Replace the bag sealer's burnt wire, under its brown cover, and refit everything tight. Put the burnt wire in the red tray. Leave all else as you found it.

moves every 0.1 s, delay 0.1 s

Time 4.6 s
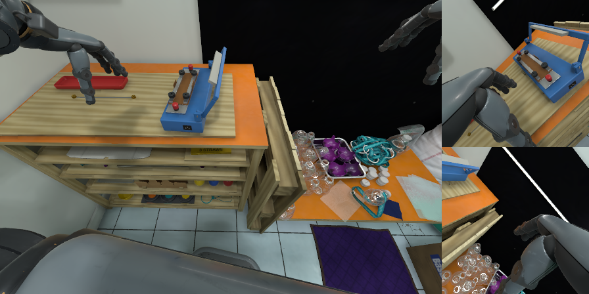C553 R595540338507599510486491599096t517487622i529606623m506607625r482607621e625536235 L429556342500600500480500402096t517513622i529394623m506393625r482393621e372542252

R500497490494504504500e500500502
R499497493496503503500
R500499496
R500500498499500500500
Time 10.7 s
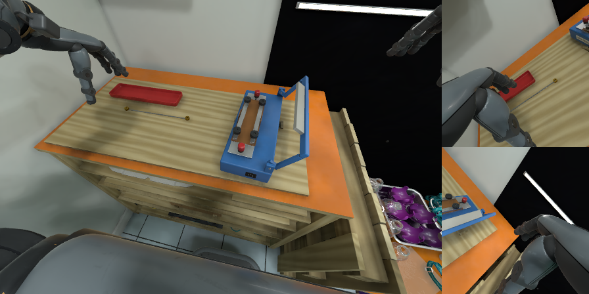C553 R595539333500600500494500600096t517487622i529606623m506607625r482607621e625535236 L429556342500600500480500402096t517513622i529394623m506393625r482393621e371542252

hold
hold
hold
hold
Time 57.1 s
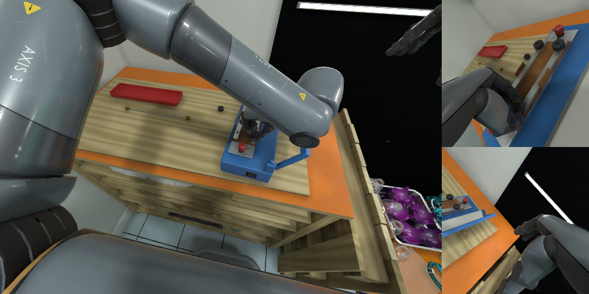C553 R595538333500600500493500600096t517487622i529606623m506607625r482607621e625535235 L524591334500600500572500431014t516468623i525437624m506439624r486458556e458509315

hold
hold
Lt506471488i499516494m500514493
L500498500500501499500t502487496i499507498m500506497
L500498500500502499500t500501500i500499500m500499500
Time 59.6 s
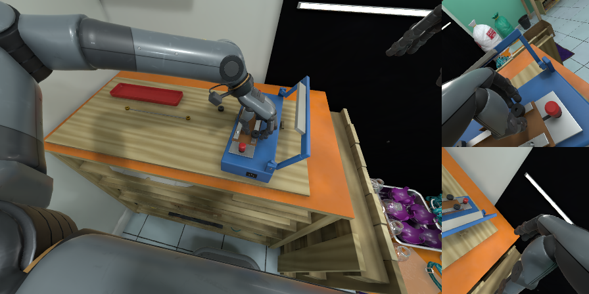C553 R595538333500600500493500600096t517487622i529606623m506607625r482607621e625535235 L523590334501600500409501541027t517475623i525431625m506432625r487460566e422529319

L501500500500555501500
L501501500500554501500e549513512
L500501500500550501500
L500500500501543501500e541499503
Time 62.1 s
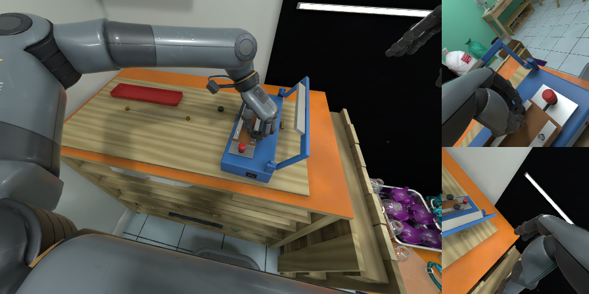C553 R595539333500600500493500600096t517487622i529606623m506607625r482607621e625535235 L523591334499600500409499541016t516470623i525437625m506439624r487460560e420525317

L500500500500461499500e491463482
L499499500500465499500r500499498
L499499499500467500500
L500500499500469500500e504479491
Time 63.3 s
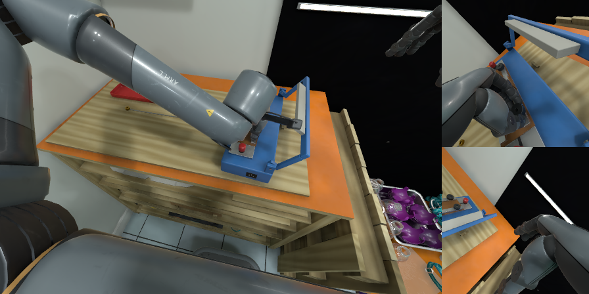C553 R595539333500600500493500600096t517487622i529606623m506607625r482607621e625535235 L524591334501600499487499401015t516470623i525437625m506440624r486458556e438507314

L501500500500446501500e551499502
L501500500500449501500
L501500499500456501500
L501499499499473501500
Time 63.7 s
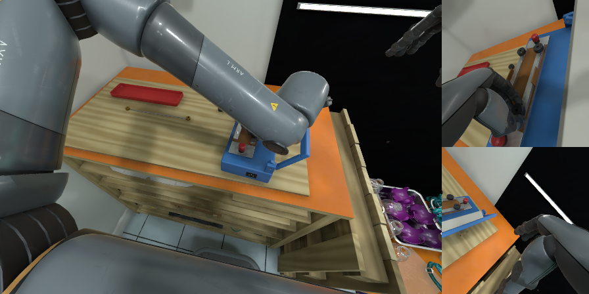C553 R595539333500600500493500600096t517487622i529606623m506607625r482607621e625535235 L523591334501600500561499420015t516470623i525437625m506440624r486458556e456508315

L501500499499490501500
hold
hold
Lt504486496i499509497m500506498
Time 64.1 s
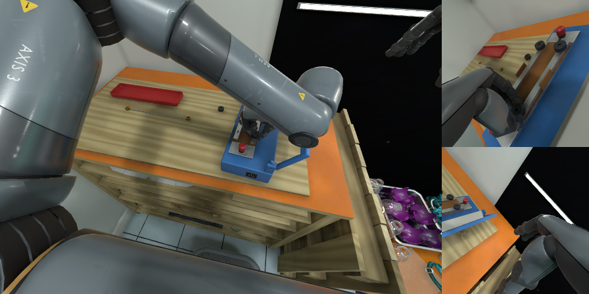C553 R595539333500600500493500600096t517487622i529606623m506607625r482607621e625535235 L523591334501600500573500431015t516470623i525437625m506440624r486458556e458509315

L501499500499501500500t501495499i500503499m500502499
L501499500500502500500t500501500i500499500m500499500
L501500499500505500500t500501500i500499500
L501500499500518500500t500502500i500499500m500499500e489495498
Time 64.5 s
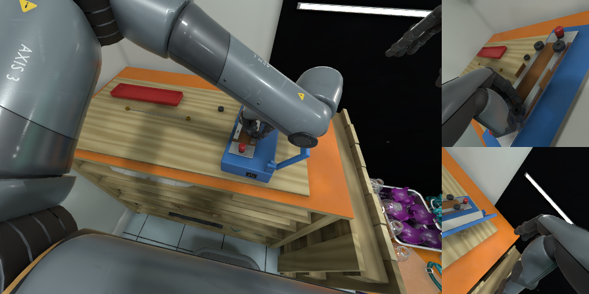C553 R595539333500600500493500600096t517487622i529606623m506607625r482607621e625535235 L524591334501600500570500429019t516472623i525435625m506438624r486458556e457508315

L501500500500533500500t500502500i500498500m500498500
L500499500500544500500t500503500i500497500m500497500
L499500500499551500500t500501500m500497499e455497499
L499501499499553500500t500501500i500499500
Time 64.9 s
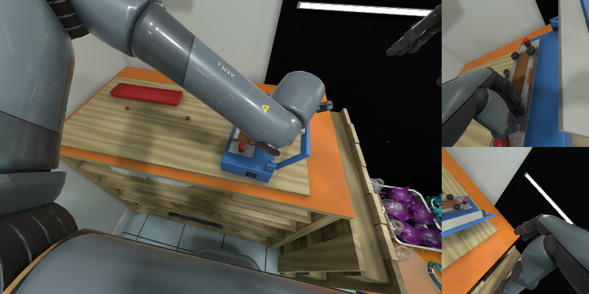C553 R595538333500600500493500600096t517487622i529606623m506607625r482607621e625535236 L524590334500600500525500403024t516474623i525433625m506435624r486458556e448507315

L499500499500554500500i500499500m500498500r500501503
L499500499500554499500m500498501r500501505e450510493
L499500500500553499500t501501501r500502506
L499500500500548500500t501501500r500501506
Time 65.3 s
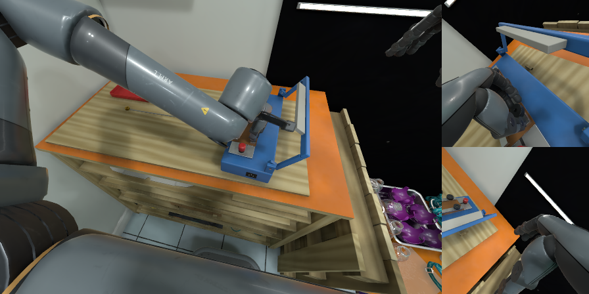C553 R595539333500600500493500600096t517487622i529606623m506607625r482607621e625535235 L524591333500600499446499416026t516474623i525432625m506432624r487459560e427509313

L499501501499543500500m500499500r500501505e486492489
L499501501499538500500
L500499502500533499500r500500502
L500499502500528499500
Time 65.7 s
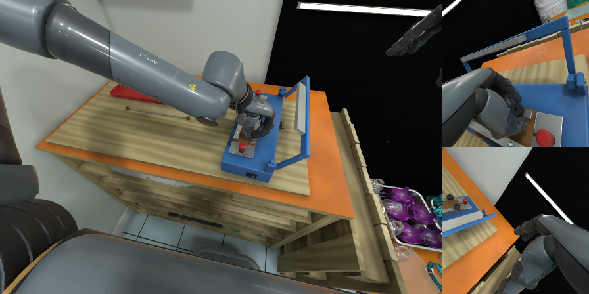C553 R595538333500600500493500600096t517487622i529606623m506607625r482607621e625535235 L523591333500600499405500469027t517475623i525431625m506431624r487460566e420506309

L500499501500527500500e496518509
L500500500500531501500e491541518
L499501500500536501500e494553521
L499501500500541500500
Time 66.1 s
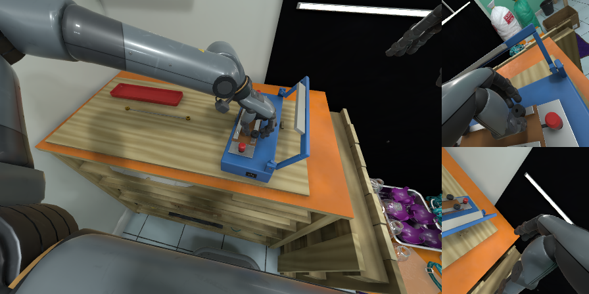C553 R595539333500600500493500600096t517487622i529606623m506607625r482607621e625535235 L524591334500600500401500516027t517475623i525431625m506431624r487460566e418521315

L499500500500547500500
L500499500500552500500
L501500500500554500500
L501501500500554500500e549514513
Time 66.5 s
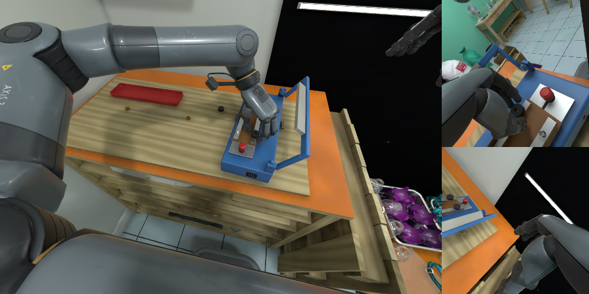C553 R595539333500600500493500600096t517487622i529606623m506607625r482607621e625535235 L523590334501600500438501579027t517475623i525431625m506431624r487460566e430535322

L500501500500551501500
L500500500501545501500e543501504
L500500500501529501500
hold
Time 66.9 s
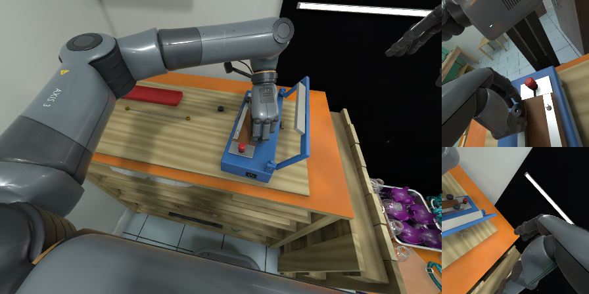C553 R595539333500600500493500600096t517487622i529606623m506607625r482607621e625535235 L523591334501600499497501600027t517475623i525431625m506431624r487460566e446537325

hold
L499500501501500501500
hold
Lt500499500i500503499m500502500
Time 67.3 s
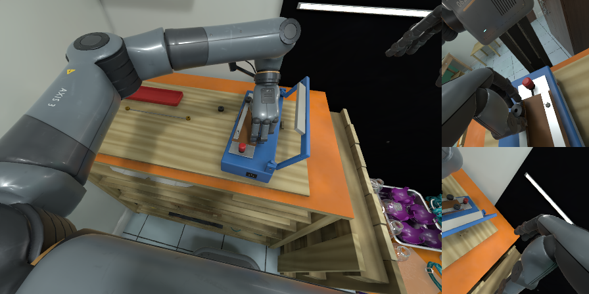C553 R595539333500600500493500600096t517487622i529606623m506607625r482607621e625535235 L523591334500600500499500600027t517475623i525431625m506431624r487460566e447537324

Lt500496500i499506499m500505500
hold
Lt500496500i500504500m500505500
Lt500502500i500499500m500505500
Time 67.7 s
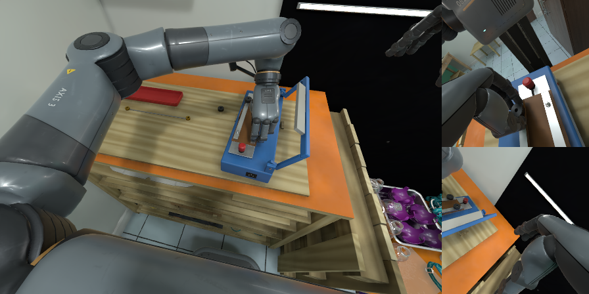C553 R595539333500600500493500600096t517487622i529606623m506607625r482607621e625535235 L523591334500600500499500600020t517473623i525436624m506436625r487460566e447537325

Lm500505500
Lt501495499i500502500m500502499
Lt501487497i500506499m500504497r500500497
L500500501500499500500t501490498i500505499m500503498
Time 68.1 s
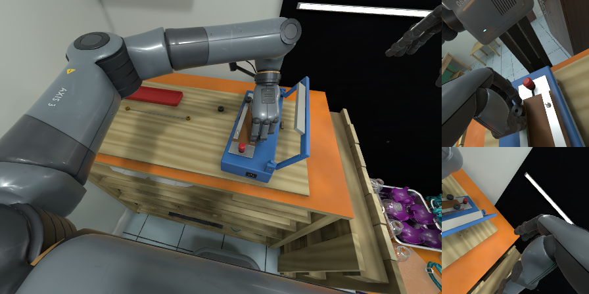C553 R595539333500600500493500600096t517487622i529606623m506607625r482607621e625535235 L523591334500600500499500600019t517473623i525437624m506438625r487460566e447537325

L500500500500486500500t501491498m500505498r500500497e488495499
L500500500500468500500t501490498i500505499m500506498r500500497
L500499499500455500500t501487497i499506498m500507497r500500497e459492495
L499499500500449500500r500500497
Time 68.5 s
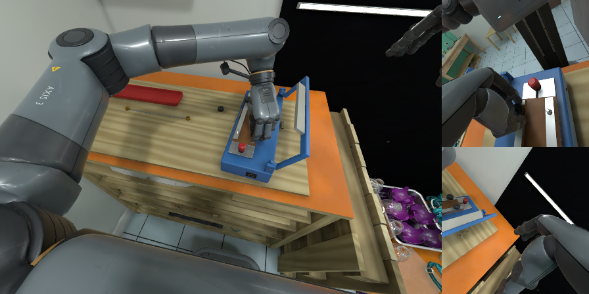C553 R595539333500600500493500600096t517487622i529606623m506607625r482607621e625535235 L523591334500600500458500591017t517471623i525437624m506438624r487460562e437534324

L499500500500446499500t502485496i499507498m500507497r500500497e454483487
L500500499500446499500t502484495i499509497m500509496
L500500499500451499500t502483495r500499498e469472482
L500500500500458500500
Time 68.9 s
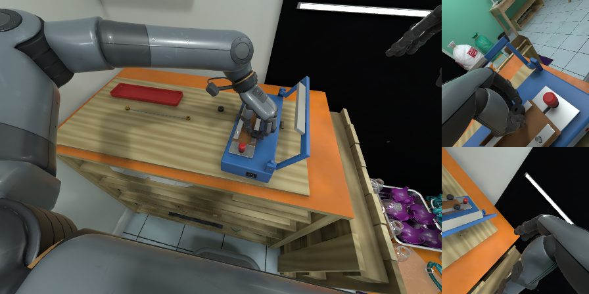C553 R595539333500600500493500600096t517487622i529606623m506607625r482607621e625535235 L523591334500600500406500534016t516471623i525437624m506438624r487460558e420525317

L500500500500462500500r500499499e492462482
L500500500501465500500
L500500500500468500500r500499499
L500500500500470499500e504479490
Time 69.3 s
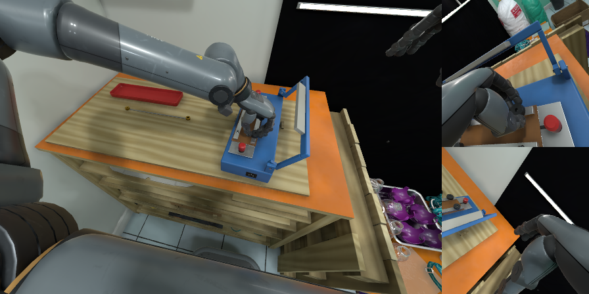C553 R595539333500600500493500600096t517487622i529606623m506607625r482607621e625535236 L523591334499600499402499481016t516471623i525437624m506438624r487458557e418510310

L500500499500468500500
L500500499500464500500
L500500499500461499500
L501500500500455499500e519501509
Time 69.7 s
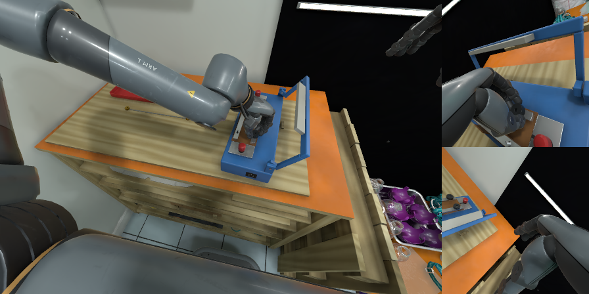C553 R595539333500600500493500600096t517487622i529606623m506607625r482607621e625535235 L523591333500600499419499441016t516470623i525437624m506438624r487458557e419508309

L501500500500449500500
L501500500500446501500e545491508
L501500500500444501500
L501500500501445501500e553494504
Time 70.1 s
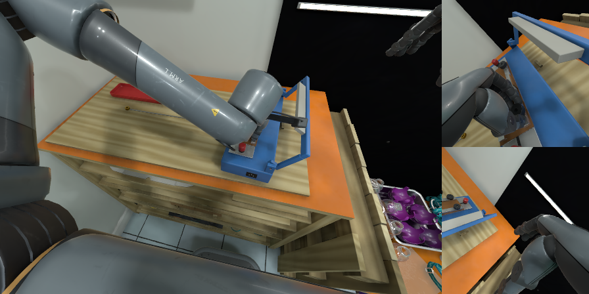C553 R595538333500600500493500600096t517487622i529606623m506607625r482607621e625535236 L523591334501600499493499400016t516470623i525437624m506438624r487458557e437506314

L501500500500445501500
L500500500500448501500e546502501
L500500500500454501500
L500500499500469501500
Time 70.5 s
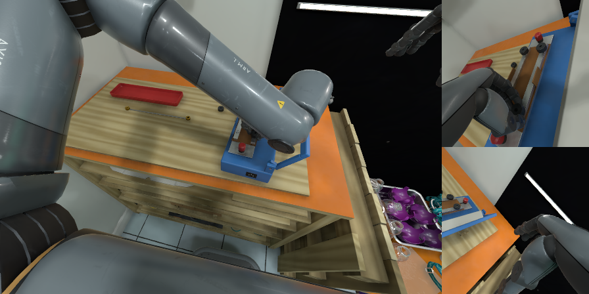C553 R595539333500600500493500600096t517487622i529606623m506607625r482607621e625535235 L523591334501600500564500423016t516471623i525438624m506438624r487458557e456507314

L500500499499487500500t504483495m500508497r500499499
hold
hold
L501500499500501501500t503485495m500507497
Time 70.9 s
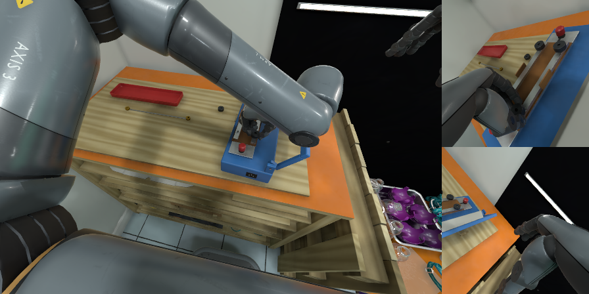C553 R595539333500600500493500600096t517487622i529606623m506607625r482607621e625535235 L524591334501600500573499431016t517470623i525437624m506438624r486457556e458507314

Lt501493498i500504499m500503499
L500499500500501500500t500501500i500501500m500499500
L500499500500504500500t500501500i500499500
L500500500500518500500t500502500i500499500m500498500
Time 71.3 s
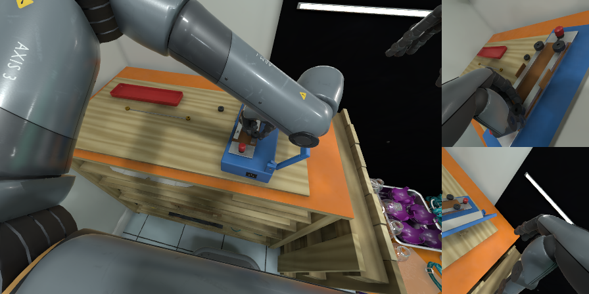C553 R595539333500600500493500600096t517487622i529606623m506607625r482607621e625535235 L524591334500600500571500430019t517472623i525436624m506437624r486457556e458507314

L500500499500533500500t500502500i500498500m500498500e476494499
L499500499500544500500t500503500i500498500m500497500
L499499499500551500500t500501500i500498500e455498499
L499500500499554500500
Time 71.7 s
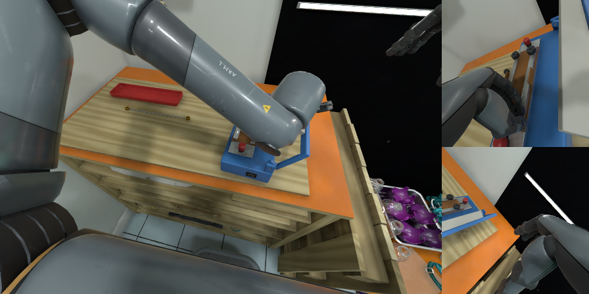C553 R595538333500600500493500600096t517487622i529606623m506607625r482607621e625535235 L524590334500600500515500401024t517474623i525433625m506434624r486457556e444505314

L499500500499554499500m500498500r500501504e448506495
L499501500500554499500t500501500i500499500r500503506
L499500499500553499500r500502507
L499500500500548500500i500499500r500501506e470504491
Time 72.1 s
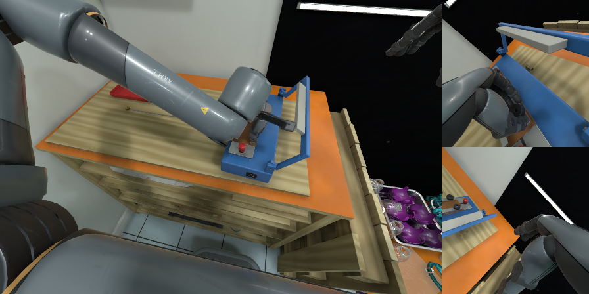C553 R595539333500600500493500600096t517487622i529606623m506607625r482607621e625535235 L524591333500600499437499422026t517475623i525432625m506432624r487460562e423509312

L499500501499542500500r500500504e488491489
L500500501499538500500r500500503
L500499502500533499500
L500499502500528499500
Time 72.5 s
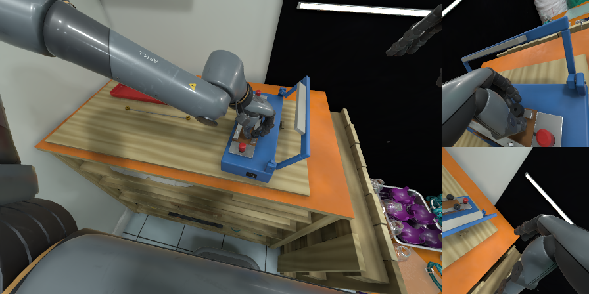C553 R595538333500600500493500600096t517487622i529606623m506607625r482607621e625535235 L523591333500600499405500470027t517475623i525432625m506432624r487460566e420505308

L500500501500526500500e498518510
L500500499500529500500e491539517
L499501500500536500500e494554522
L499500501500542500500e504551521
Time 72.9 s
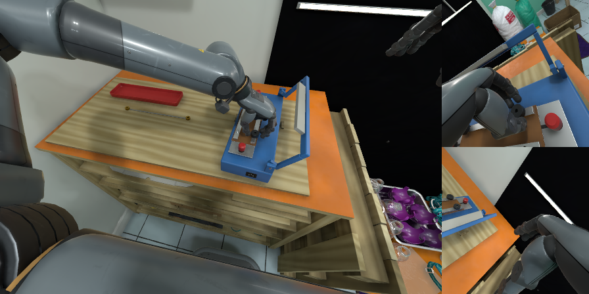C553 R595538333500600500493500600096t517487622i529606623m506607625r482607621e625535235 L523590334500600500400500507027t517475623i525432625m506432624r487460566e418513312

L499500500500547500500
L500500499500552500500
L501500500500554501500e544522517
L501501500500555501500
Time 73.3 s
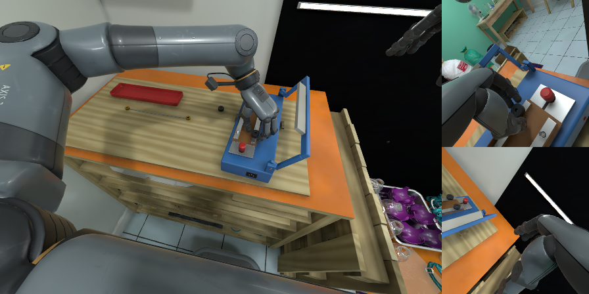C553 R595538333500600500493500600096t517487622i529606623m506607625r482607621e625535235 L523590334501600500430501572027t517475623i525432625m506432624r487460566e425532320

L501501500500552501500e549508508
L500501500501545501500e542499503
L500500500501529501500
hold
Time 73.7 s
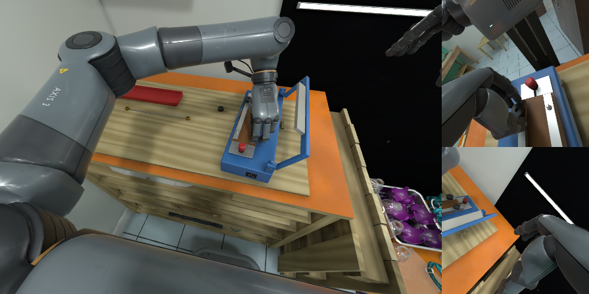C553 R595539333500600500493500600096t517487622i529606623m506607625r482607621e625535235 L523590334501600499497501600027t517475623i525432625m506432624r487460566e446536325

L499500500501502501500
hold
hold
hold
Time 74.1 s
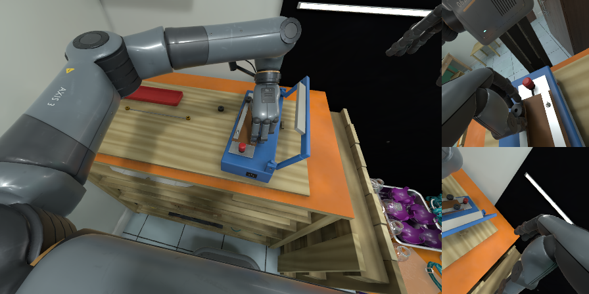C553 R595538333500600500493500600096t517487622i529606623m506607625r482607621e625535235 L523590334501600500499500600027t517475623i525432625m506432624r487460566e447536324

Lt500497500i500504500m500504500
Lt500496500i500505500m500505500
Lm500505500
Lt500501500i500505500m500505500
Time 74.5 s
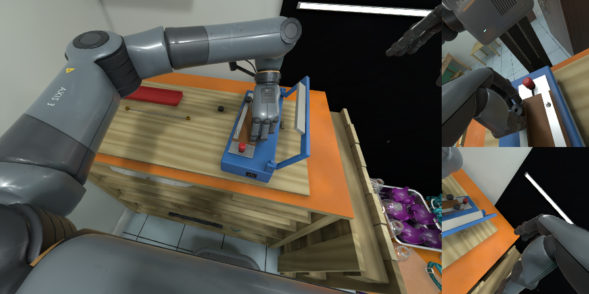C553 R595538333500600500493500600096t517487622i529606623m506607625r482607621e625535235 L523590334500600500499500600020t517473623i525436625m506436625r487460566e447536324

Li500505500m500505500
Lt500498500i500501500m500501500
Lt501489498i500503498m500503498r500500499
L500500501t502482495i500506497m500505496r500500497
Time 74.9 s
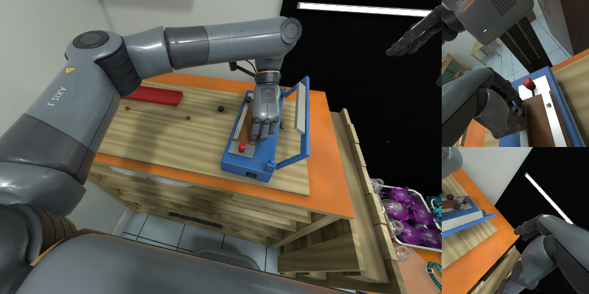C553 R595538333500600500493500600096t517487622i529606623m506607625r482607621e625535236 L523590334500600500499500600019t517474623i525437625m506438625r487460566e447536325

L500500500500493500500t502480494i499509497m500508496
L500499500500477500500i499510497m500509496r500500497e481494499
L499499499500461500500r500500497
L499499499500452500500e456489493
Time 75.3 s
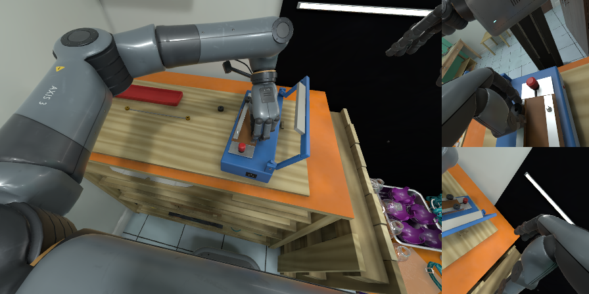C553 R595539333500600500493500600096t517487622i529606623m506607625r482607621e625535235 L523591334500600500467500594016t516471623i525437624m506439624r487459562e439534324

L499499499500447500500t502484495i499509497m500507497r500500497
L500499499500447500500t503482495i499510497m500508497e458479485
L500499499500448499500r500499497
L500499499500454499500e474471482
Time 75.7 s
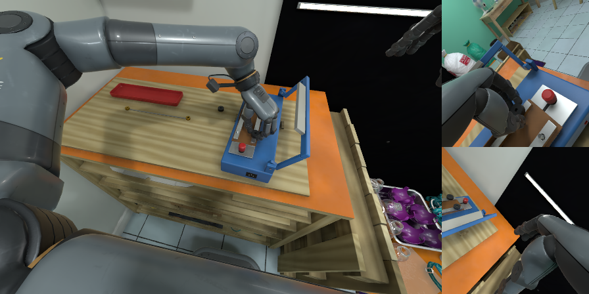C553 R595539333500600500493500600096t517487622i529606623m506607625r482607621e625535235 L523591334499600500409500542016t516471623i525438624m506439624r487459559e421526318

L500500499500459499500r500499498e487462481
L500500500501463500500
L500499500501468500500
L500499499500470500500r500499499e504474488
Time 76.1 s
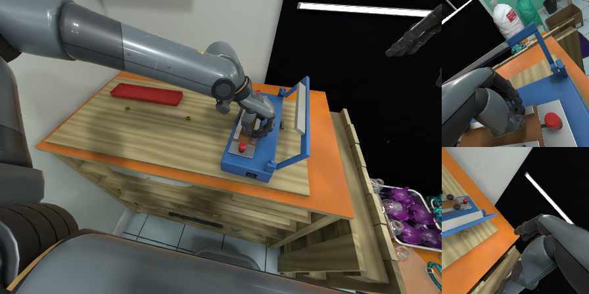C553 R595539333500600500493500600096t517487622i529606623m506607625r482607621e625535235 L523591334500600500400500493016t516471623i525437624m506439624r487458557e418514312

L500500499500469500500e505482492
L500500499500467500500
L500500499500463500500
L500500499500460499500e511504507
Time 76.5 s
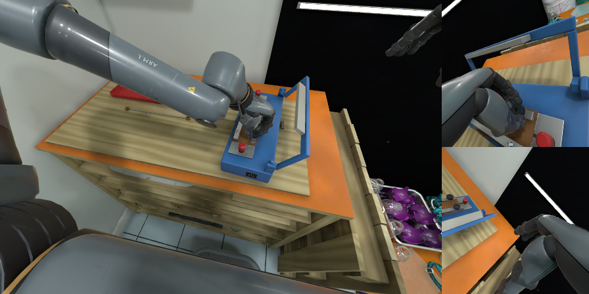C553 R595539333500600500493500600096t517487622i529606623m506607625r482607621e625535235 L523591333500600499419499441016t516470623i525437624m506438624r486457556e420508310

L501500499500453499500
L501500499500448500500e538493509
L501500500500445501500
L501500500500445501500e553492505
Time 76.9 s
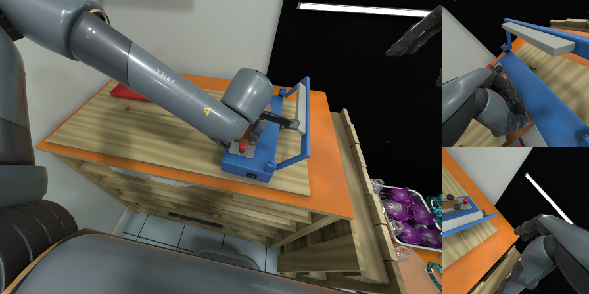C553 R595539333500600500493500600096t517487622i529606623m506607625r482607621e625535235 L524591334501600499471499404016t516470623i525437625m506438624r486457556e429506312

L501499500500445501500
L501499500500446501500e551500501
L501500500500451502500
L501500499500459502500
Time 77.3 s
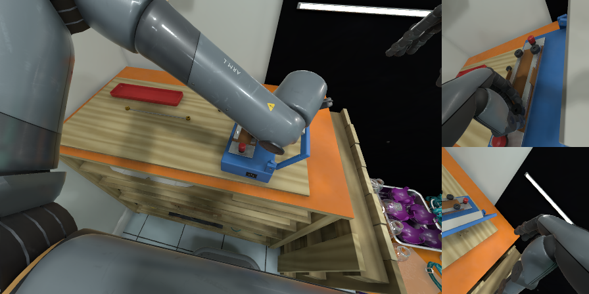C553 R595539333500600500493500600096t517487622i529606623m506607625r482607621e625535235 L524591334501600500556499417016t516471623i525438624m506438624r486457556e454505314

L500500499499476501500
hold
hold
L501499499t503487497i499507498m500506498
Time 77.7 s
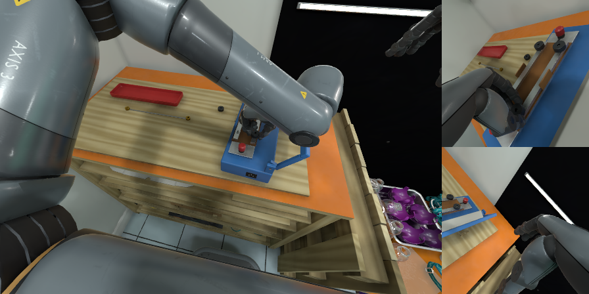C553 R595539333500600500493500600096t517487622i529606623m506607625r482607621e625535235 L524591334501600500572499431016t516471623i525438624m506438624r486457556e459507314

L501499500500501500500t501496499i500502499m500502499
Lt500501500i500499500m500499500
L501500499500504500500t500501500i500499500m500499500
L501500500500518500500t500502500i500499500m500498500e489495499
